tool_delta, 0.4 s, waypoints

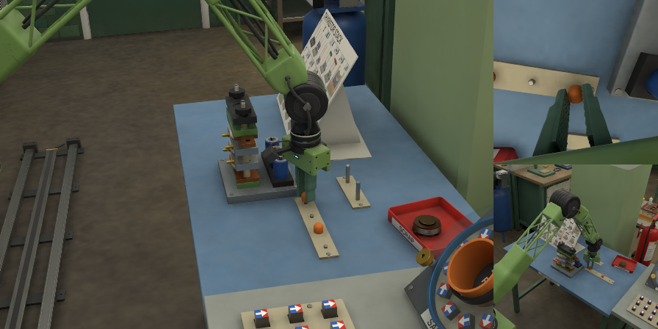R 92 776 1311, 0 100 1, -54 -1 84, 19. Base. Camera 793, -2 46 89, 100 5 0

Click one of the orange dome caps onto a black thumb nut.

R508565363500501500481 B500500500
